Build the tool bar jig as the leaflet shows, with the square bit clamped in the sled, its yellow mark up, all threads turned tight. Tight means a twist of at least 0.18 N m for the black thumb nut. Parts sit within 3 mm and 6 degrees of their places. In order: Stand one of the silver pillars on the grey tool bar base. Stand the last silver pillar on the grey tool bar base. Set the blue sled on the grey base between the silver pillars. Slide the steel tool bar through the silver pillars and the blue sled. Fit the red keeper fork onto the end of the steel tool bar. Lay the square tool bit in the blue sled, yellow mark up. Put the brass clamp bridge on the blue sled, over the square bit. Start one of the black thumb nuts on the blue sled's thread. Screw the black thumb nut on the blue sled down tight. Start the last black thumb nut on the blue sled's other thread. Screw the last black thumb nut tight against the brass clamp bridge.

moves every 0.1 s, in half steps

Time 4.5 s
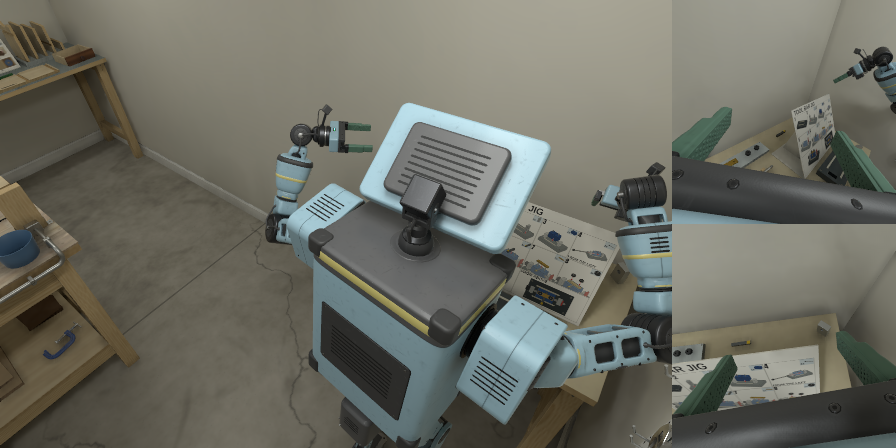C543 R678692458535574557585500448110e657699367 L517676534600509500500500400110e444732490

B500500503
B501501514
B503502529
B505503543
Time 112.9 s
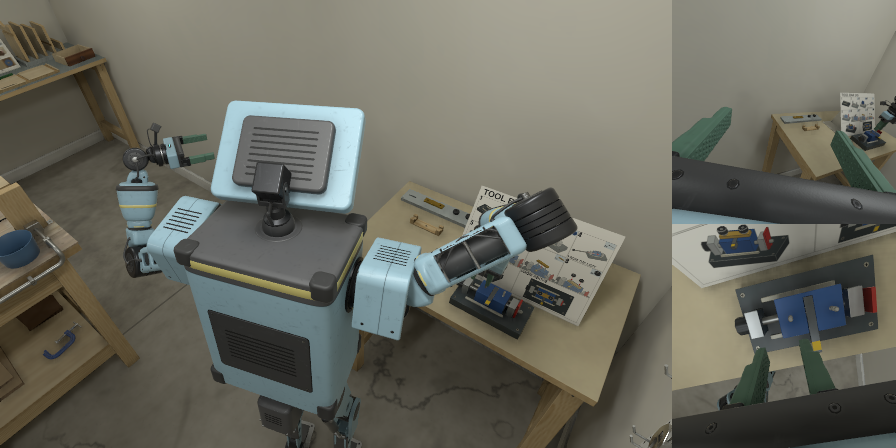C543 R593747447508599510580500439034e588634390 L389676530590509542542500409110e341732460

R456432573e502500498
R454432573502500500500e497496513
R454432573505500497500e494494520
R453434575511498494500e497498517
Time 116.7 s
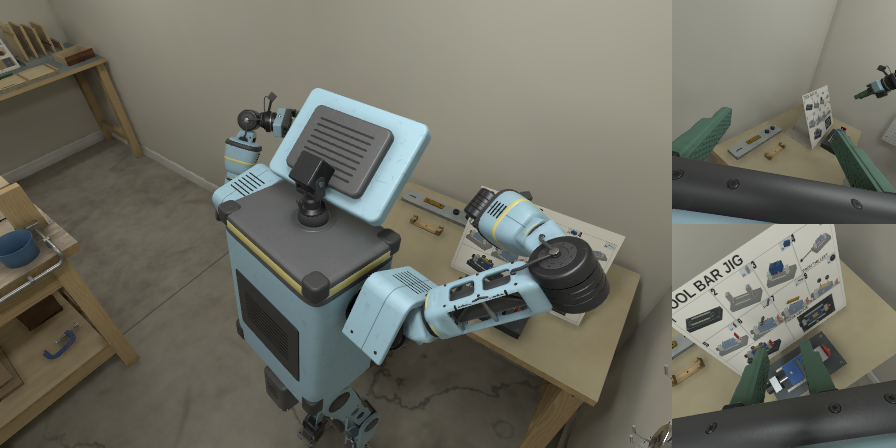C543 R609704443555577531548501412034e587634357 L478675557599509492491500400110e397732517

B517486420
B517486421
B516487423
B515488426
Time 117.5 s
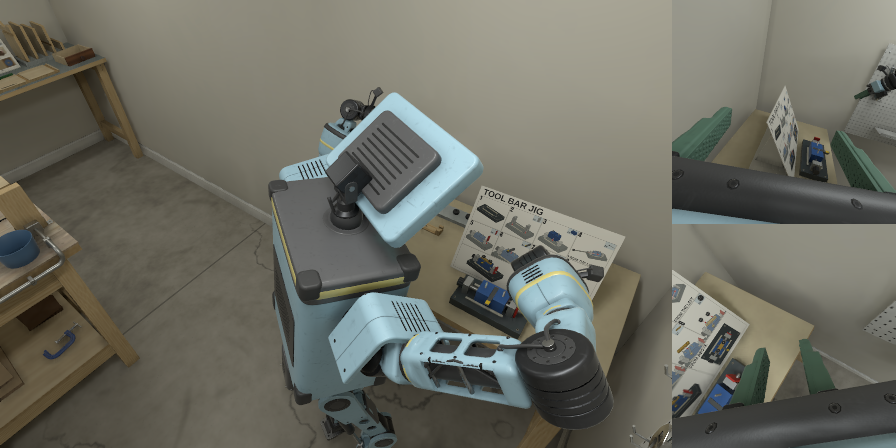C543 R625704383563577504506501400034e569634314 L555676542586509450450500413110e467732541

B510493454
B508494462
B507495471
B505497480
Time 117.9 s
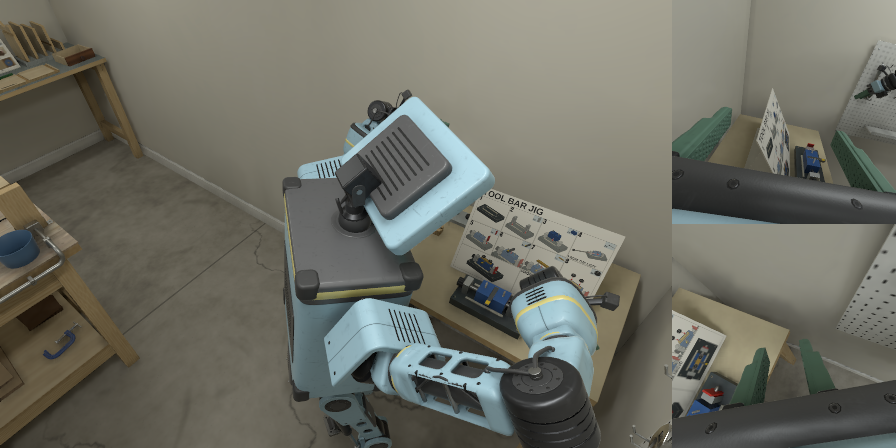C543 R625704368563577498495501400034e561634304 L573676534580509441441500419110e487732542

B502499488
hold
hold
hold
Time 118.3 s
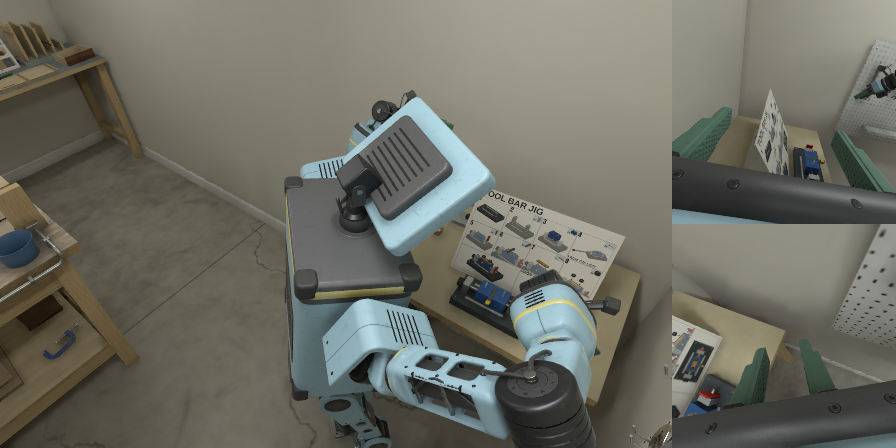C543 R624704366563577497494501400034e559634303 L574675533580508440440500420110e490732542

hold
hold
hold
hold
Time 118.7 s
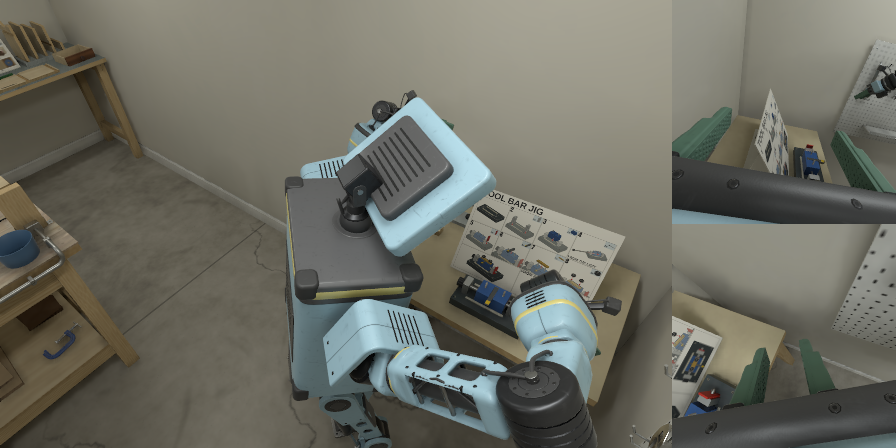C543 R625704366563577496494501400034e559634303 L575676533580509440440500420110e490732542

L500514506501500502492
L505534512505500506484
L508558521508500509500
L508578529509500513492
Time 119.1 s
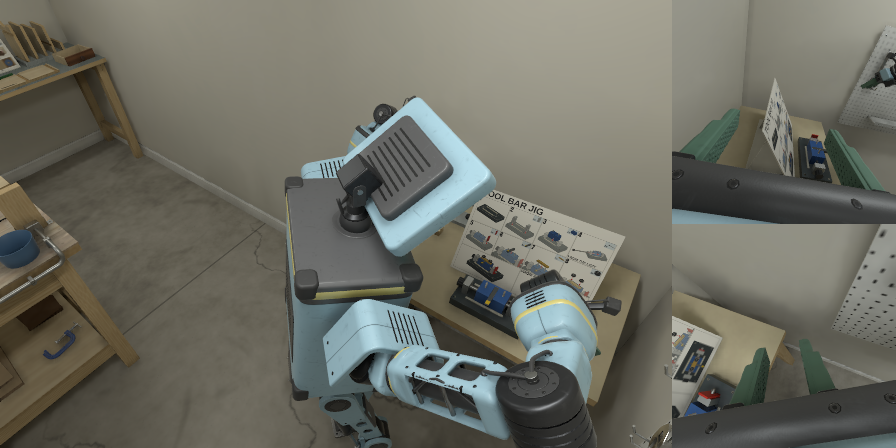C543 R625704366563577497494501400034e559634303 L576685536579515440440500420088e489734541

L509592534512500516500
L510598536515500519492
L510602536517500522500
L510602536517500522492
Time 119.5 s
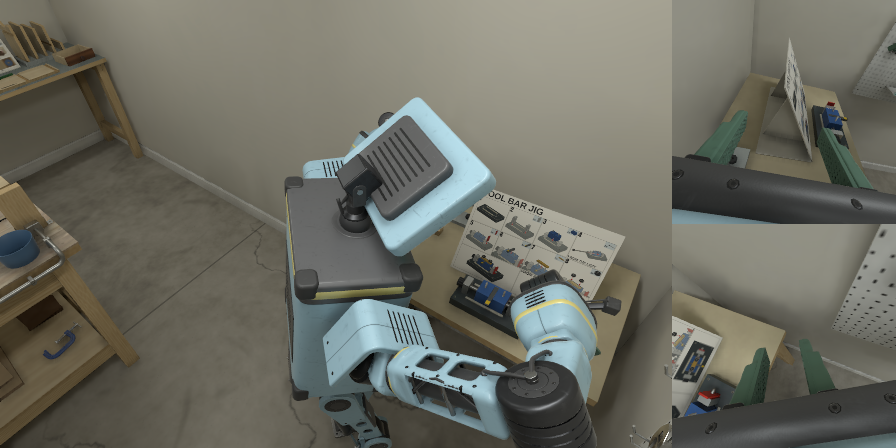C543 R625704366563577497494501400034e559634303 L578707544575533443440500420072e485735540

L510602536517500522500
L510602536516500523492
L510602536518502524500
L510602538519500522492
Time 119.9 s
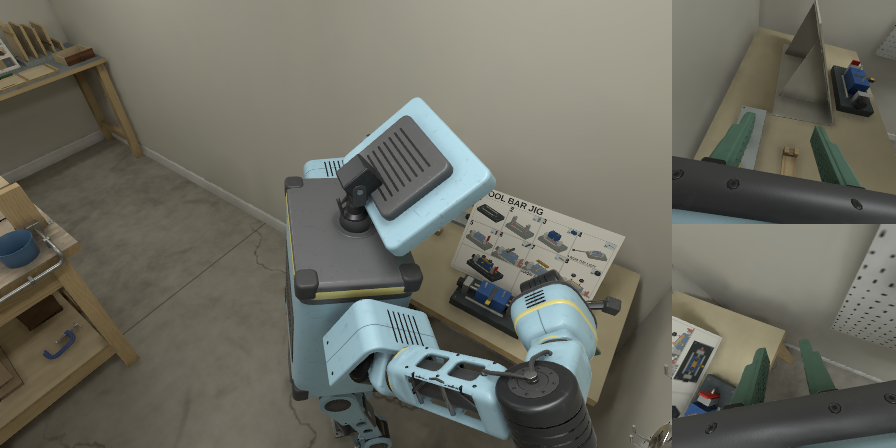C543 R625704366563577497494501400034e559634303 L580730552567552448439500421056e484732542

L510600538519500522500e508492507
L510600536517500522492e515494504
L510600536515500519500e519494506
L510598536515500519500e522494504
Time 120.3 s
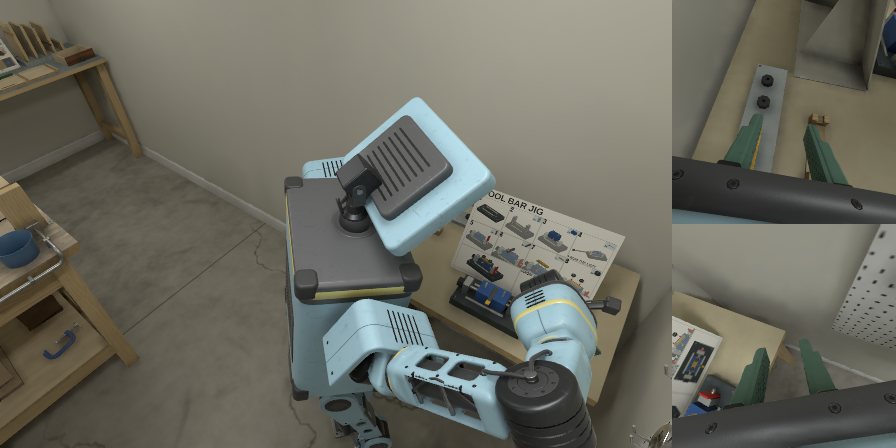C543 R625704366563577497494501400034e559634303 L582753560557568455438500421046e487731543

L509592534514500517500e524498503
L508576529513500514500e525500501
L505558520509500511500
L505538512
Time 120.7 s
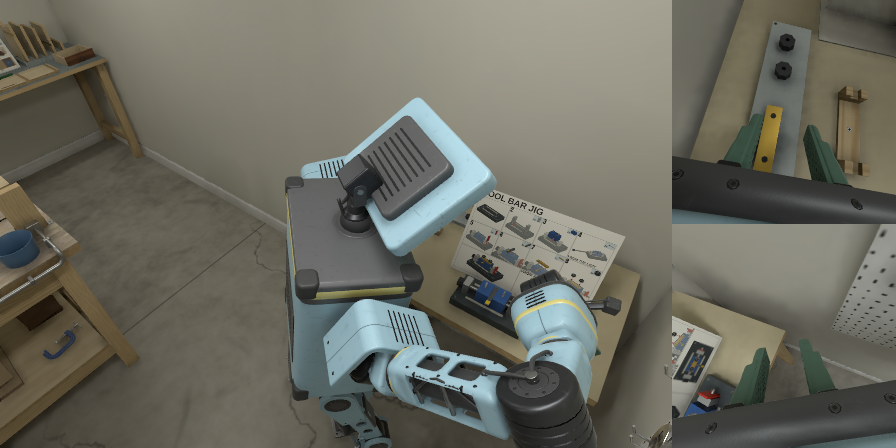C543 R625704366563577496494501400034e559634303 L583768566550577460438500422046e492731543

L502524507503498503500
L499514502
L500506500
hold
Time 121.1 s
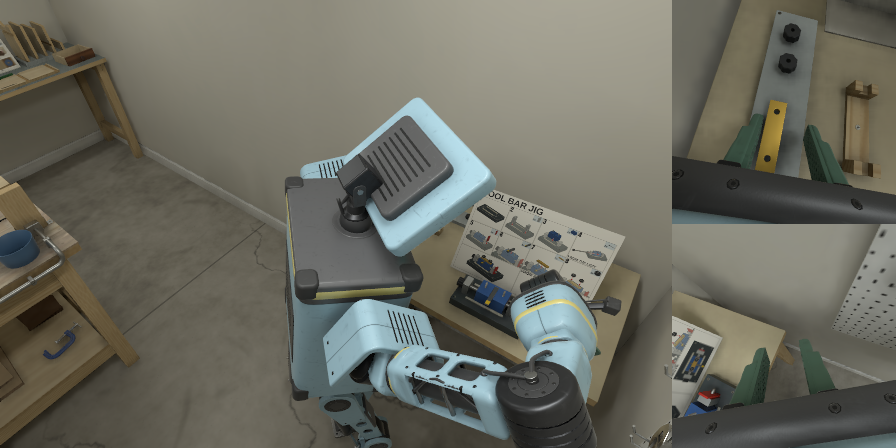C543 R625704366563577497494501400034e559634303 L583771566550578461439500421046e493731543

hold
hold
L504504507
L509510513498502499500
L507516510
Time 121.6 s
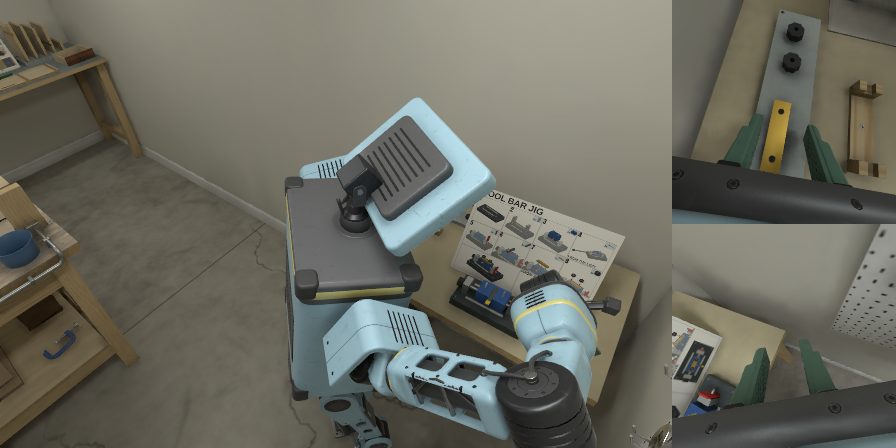C543 R625704366563577497494501400034e559634303 L584772567550577460438500422046e495731543

L505518506
L501514502
L500510500500498500460
L500506500500498500460
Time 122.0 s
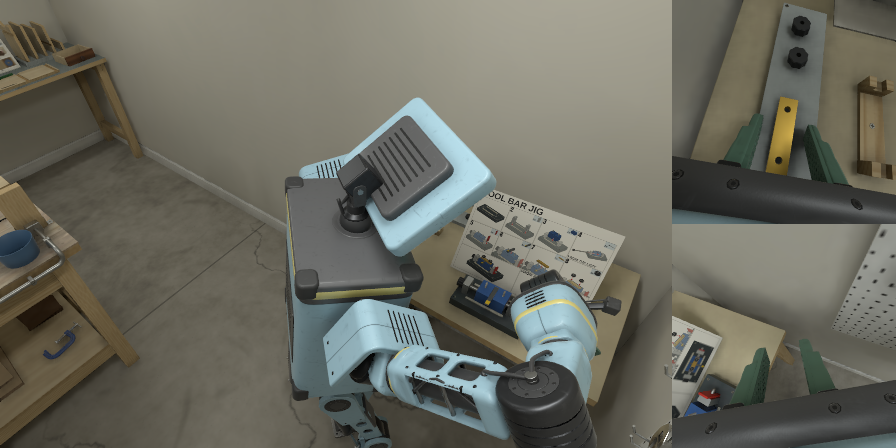C543 R625704366563577496494501400034e559634303 L585775568550577460438499421042e497731543

L500504500500500500460
L500502500500500500472
hold
hold
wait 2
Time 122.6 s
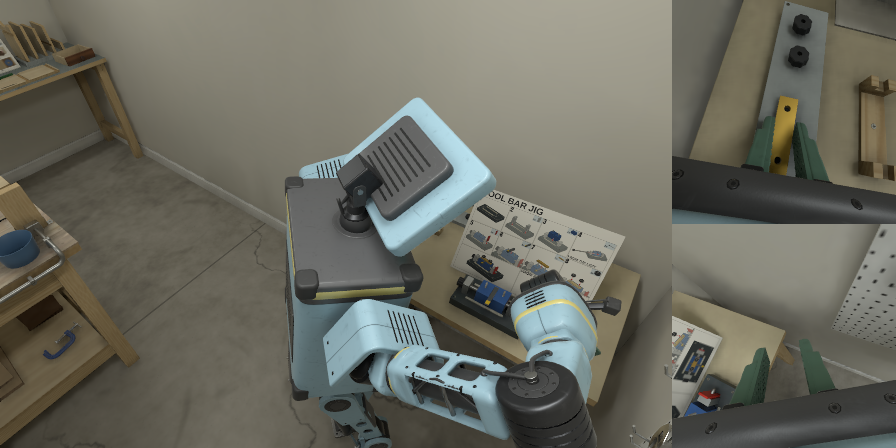C543 R625704366563577496494501400034e559634303 L585775568550577460438500421021e497732542

L499488498
L496472493
L486458475
L476454453
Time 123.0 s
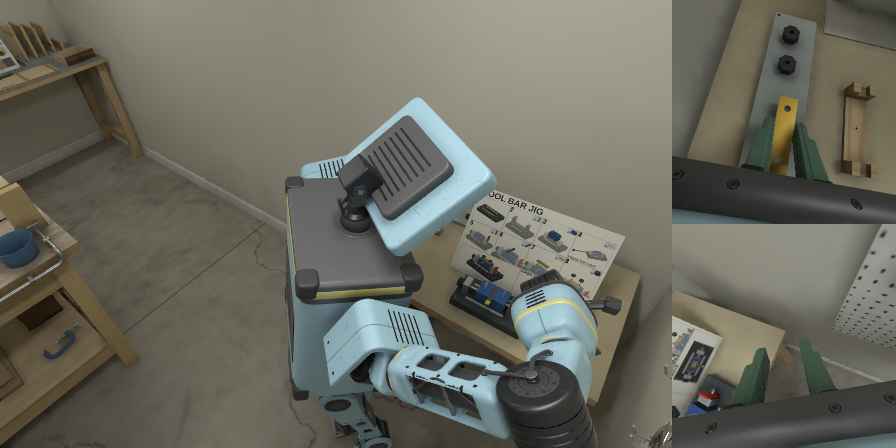C543 R625704366563577496494501400034e559634303 L583769564550577461439500421021e493731543

L470450433e442506493
L469448420e443510488
L474450411e450510487
L479452406e460508488
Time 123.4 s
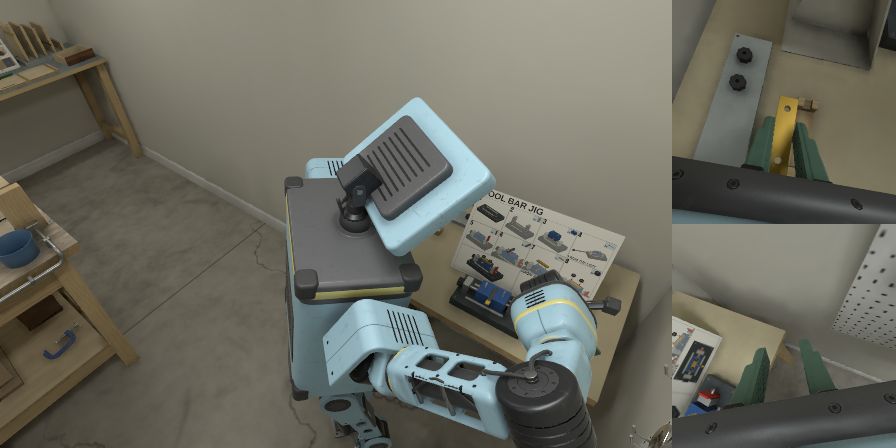C543 R625704366563578496494501400034e559634303 L577758546550577461439500421021e480732541

L486456404e472510488
L493458404
L498464401
L504466399
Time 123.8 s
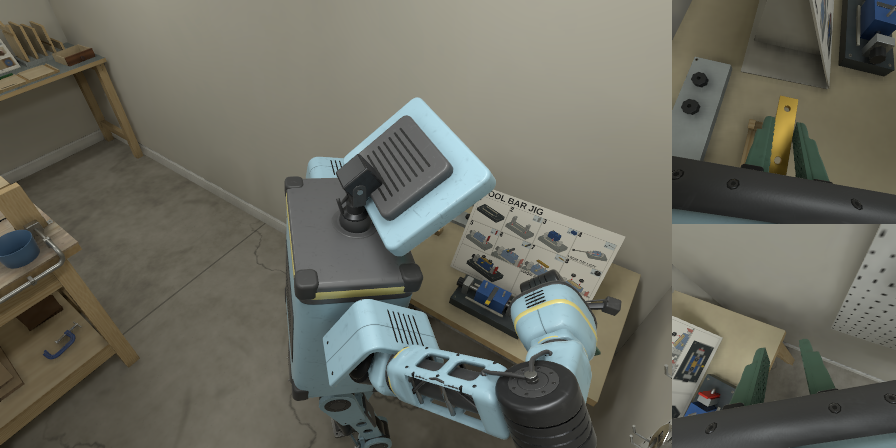C543 R625704366563577496494501400034e559634303 L576750525550577461439500421021e476734539

L511470399
L516476401
L523480400499500498500e547512497
L527482400e558518494
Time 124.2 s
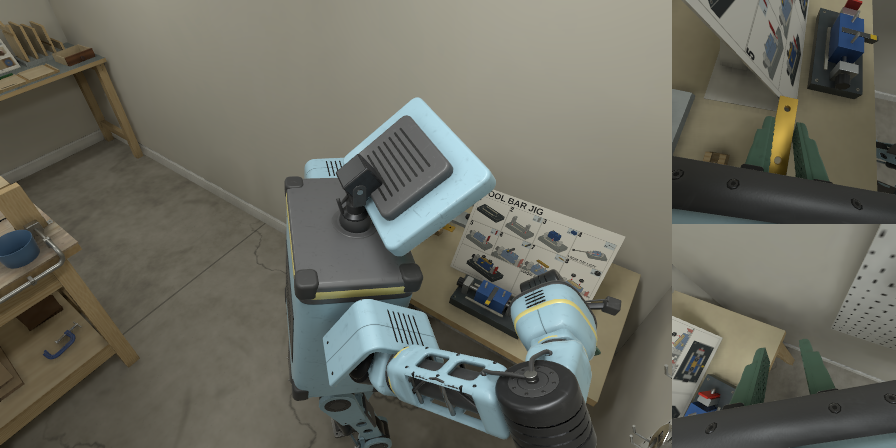C543 R625704366563577496494501400034e559634303 L580745502550577461439500421021e483735540

L531486401e572518490
L535490402e583522480
L541494404e589528468
L544498405e590532455
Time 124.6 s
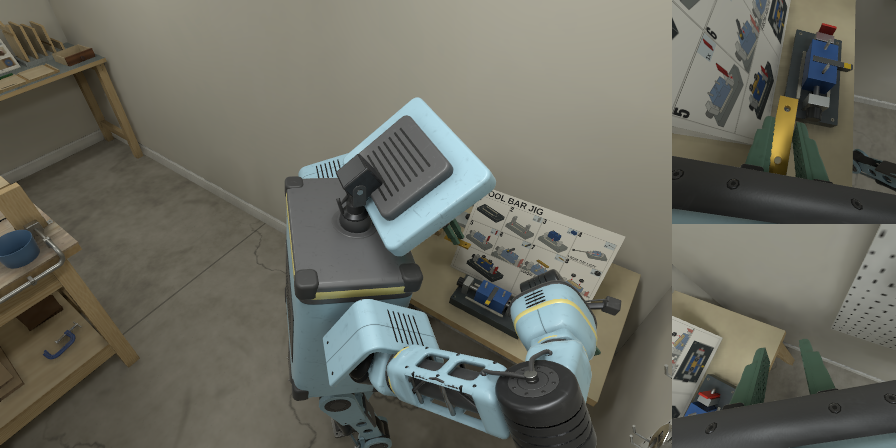C543 R625704366563577496494500400034e559634303 L588743481550577461439500421021e500740535

L546500407498498499500e589532445
L548504408
L551508411
L552510413
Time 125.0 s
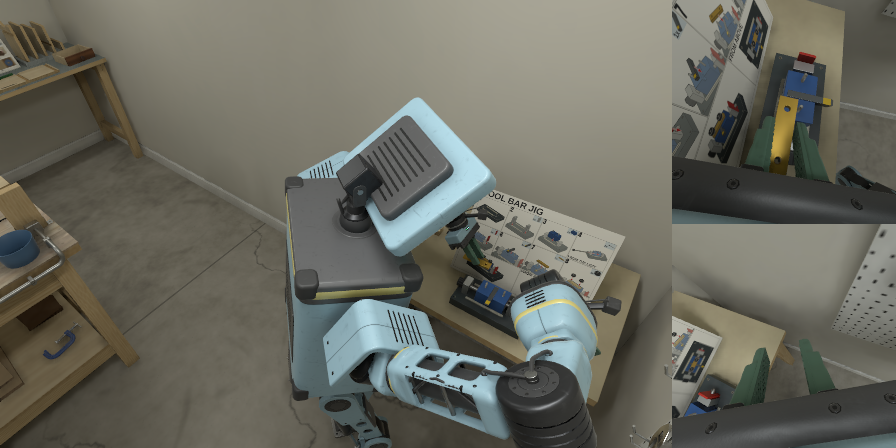C543 R625704366563577496494501400034e559634303 L600745460550577461439500421021e520746522

L550514421
L545516432
L533518451
L521518471
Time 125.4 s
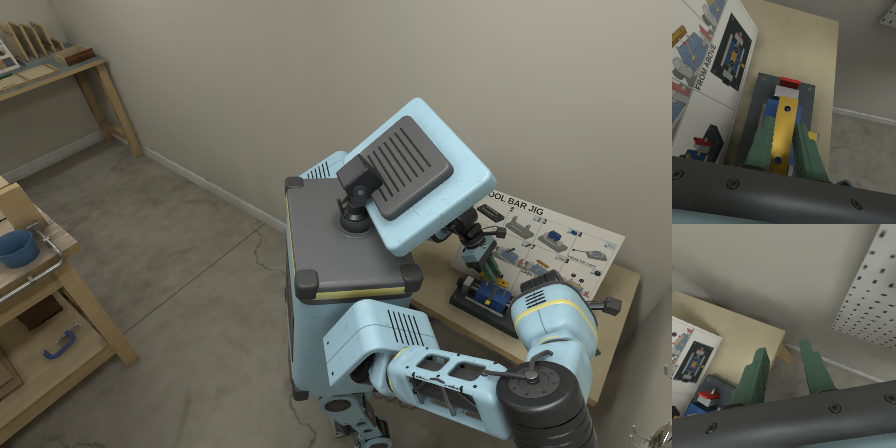C543 R625704366563577496494501400034e559634303 L608749447550577461439500421021e531748511

L510516488
L503510497
L499506502
hold
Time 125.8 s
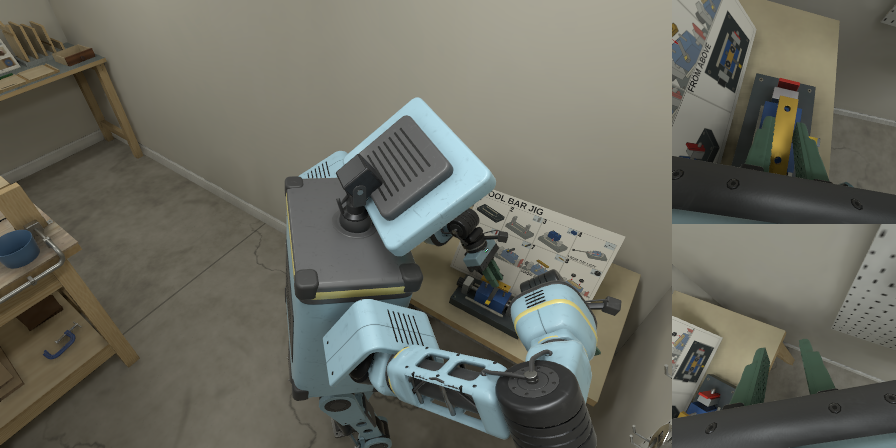C543 R625704366563577496494501400034e559634303 L609751446550577461439500421021e531748509

hold
L500500500
hold
L501504498
L502506499
L502506499500498500500
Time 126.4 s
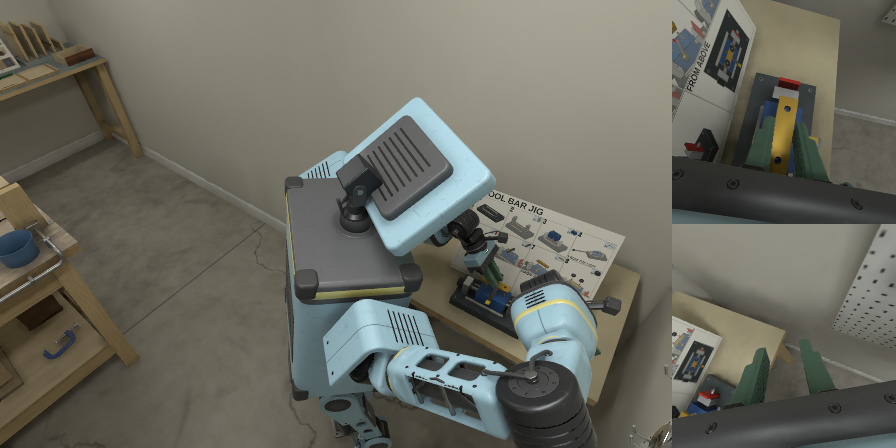C543 R625704366563577496494501400034e559634303 L609752446550577461439500421021e530749509

L502506499502498501500
L503506497
L503506497
L501506498
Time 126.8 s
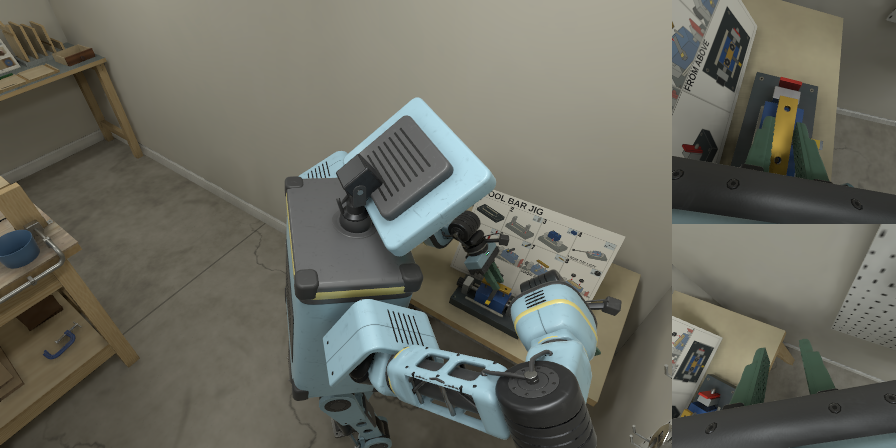C543 R625704366563577496494501400034e559634303 L610753445550578462440500420021e531749508

L500506500
L499506502
L499508502
L500508500
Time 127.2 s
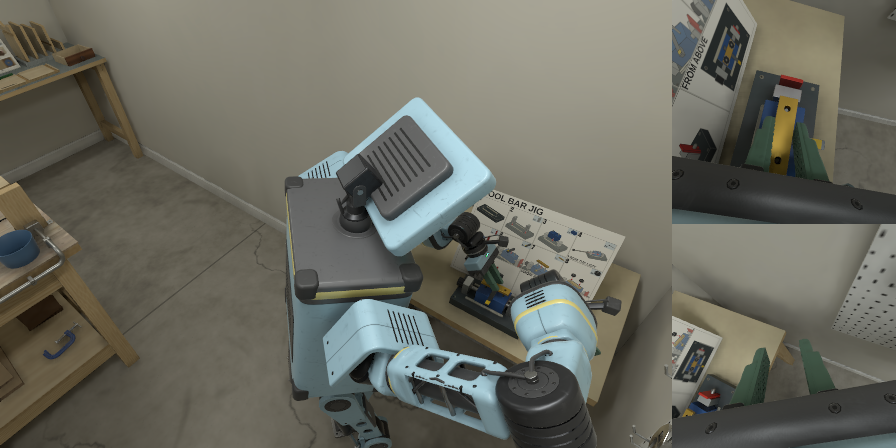C543 R625704366563577496494501400034e559634303 L610755445550578462440500420021e530749508

L500506500
hold
hold
hold
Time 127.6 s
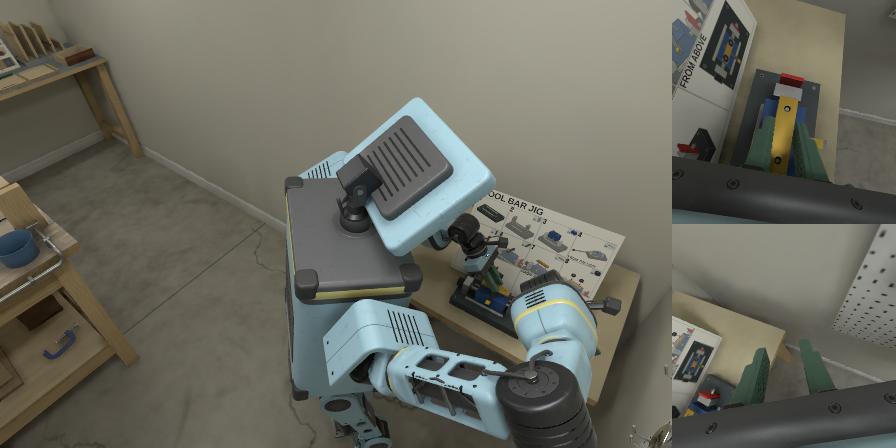C543 R625704366563577496494501400034e559634303 L610756445550578462440500420021e529750508

L500506500e495506494
L500514500
L500516500
L500514500
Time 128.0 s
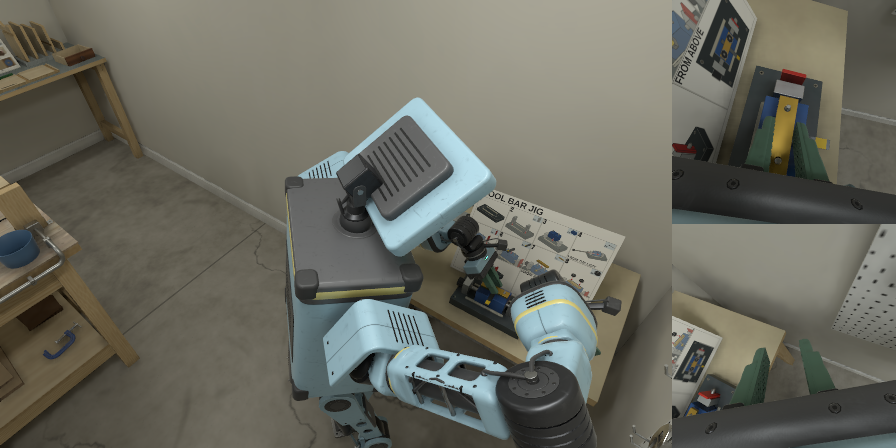C543 R625704366563577496494501400034e559634303 L610759445550578462440500420021e528751508

L495510503
L492504506
L491500508
L492500506
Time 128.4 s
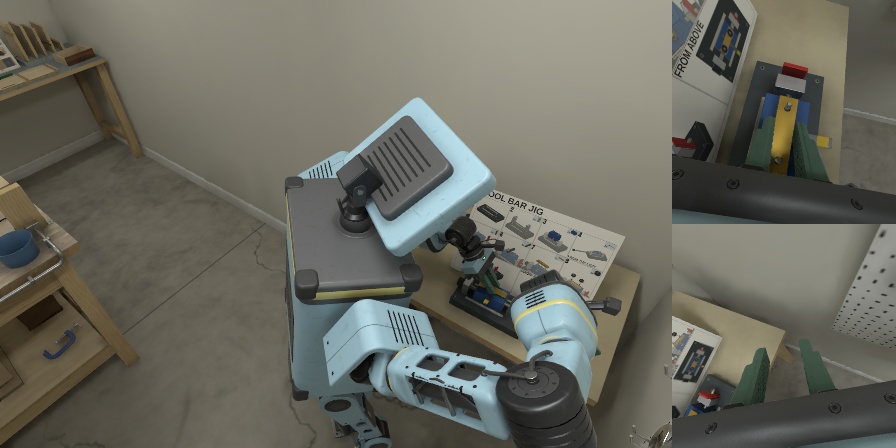C543 R625704366563577497494501400034e559634303 L609760446551578462440500420021e526751509

L494502505
L498504501
L500504500
L500504500
hold
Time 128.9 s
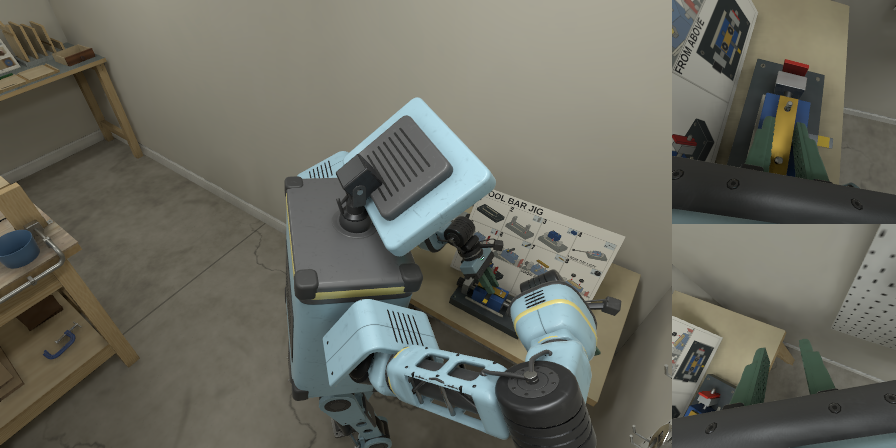C543 R625704366563577496494501400034e559634303 L608760447551577462440500420021e525751509

L500502500
hold
hold
L501502498500500500523
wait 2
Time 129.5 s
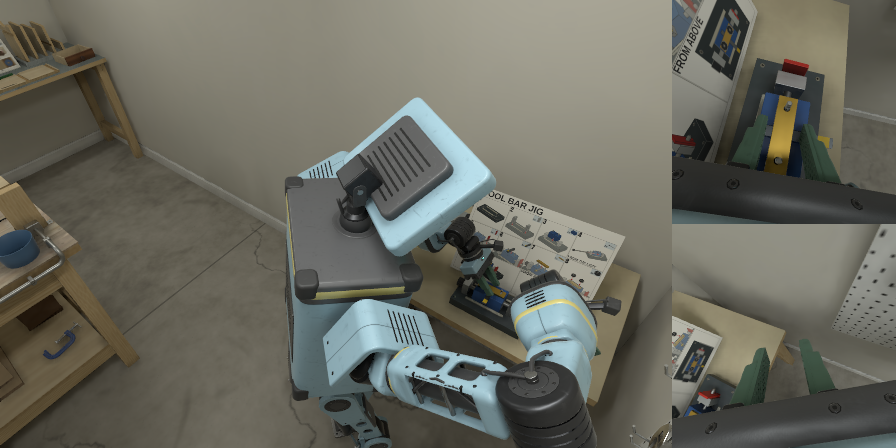C543 R625704366563577496494501400034e559634303 L608760447551577462440500420044e525752509

hold
L499498502
L497484503
L491470510
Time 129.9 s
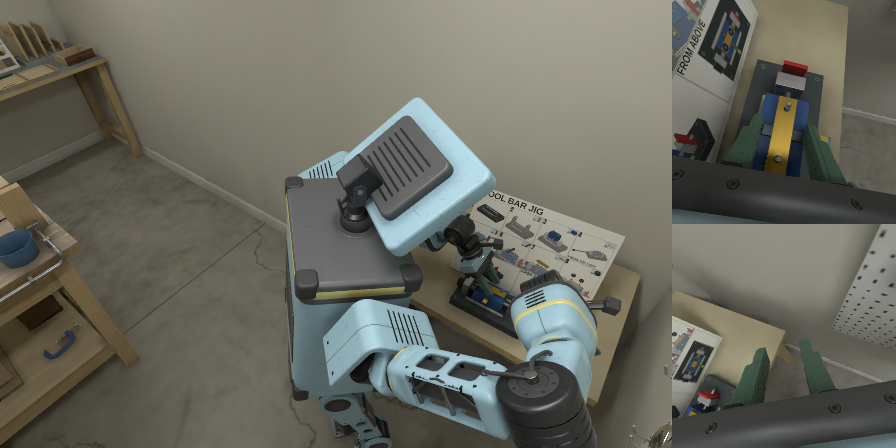C543 R625704366563577496494501400034e559634303 L608758447551577462440500420044e526751510

L476462524
L462462543
L450466563
L445470580501498502500e447482562
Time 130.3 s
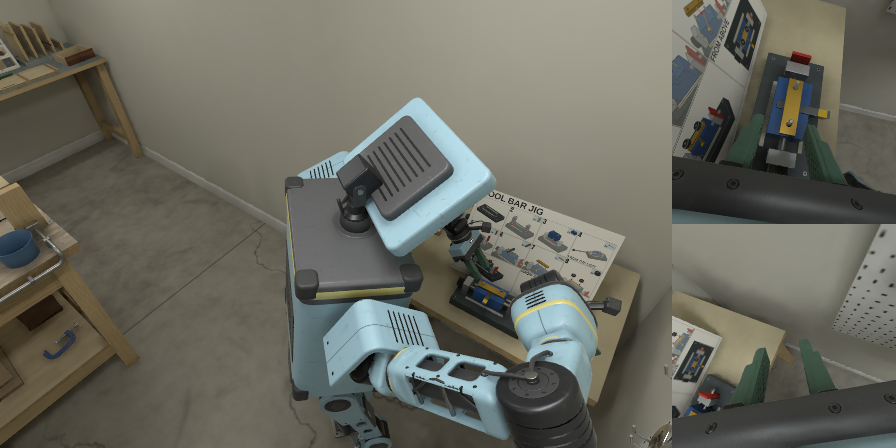C543 R625704366563577497494501400034e559634303 L599750458551577462440500420044e521748518

L446478591504490507500e445476559
L451482596507482510500e450470558
L460488603510476515500e457466554
L467492607510474517500e463466550
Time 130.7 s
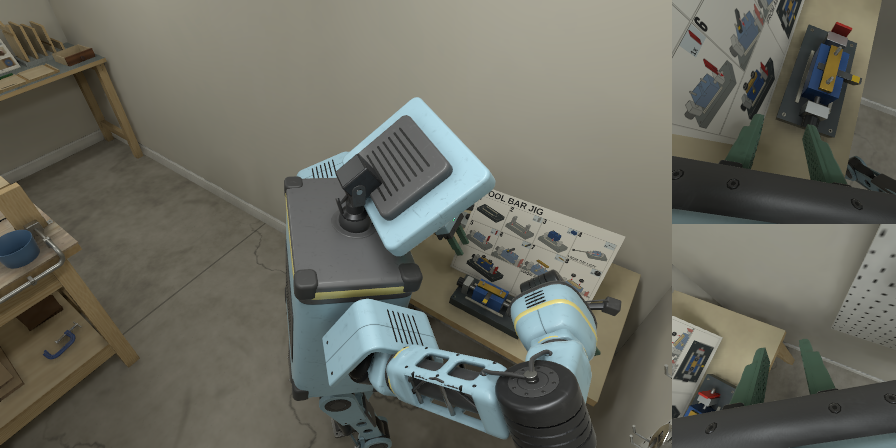C543 R625704366563577497494501400034e559634303 L589746480548584474452500412044e510742531

L474494609510470517500
L481498609509468519503
L490498605508468521500
L497504603506470521500e490454533
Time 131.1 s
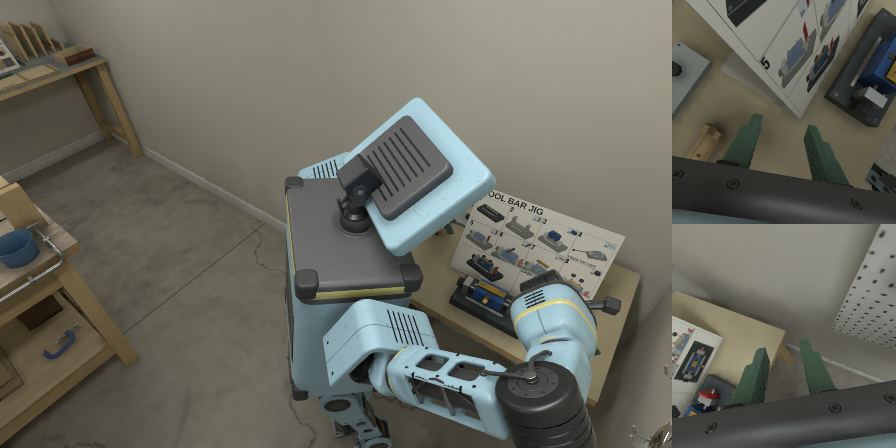C543 R625704366563577497494501400034e559634303 L585745504540591489474500403047e504734540

L506506602505470520500e494450536
L511510599505468520500e505456526
L519516593504468522500e515458521
L526518591502470521500e525466514
